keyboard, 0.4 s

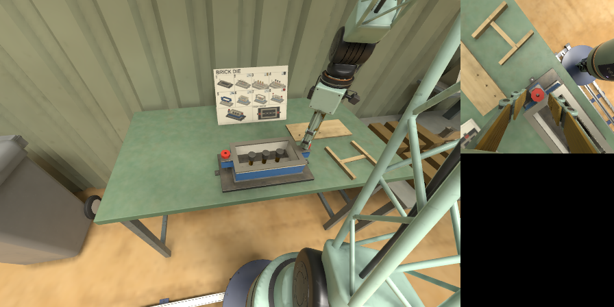R 326 486 523, 0 100 0, -59 1 -80, 63. Base. Head -11 48. Camera 648, 0 74 67, 100 0 0

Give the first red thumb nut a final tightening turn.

> d4 r67 w18 i8 l2 z47
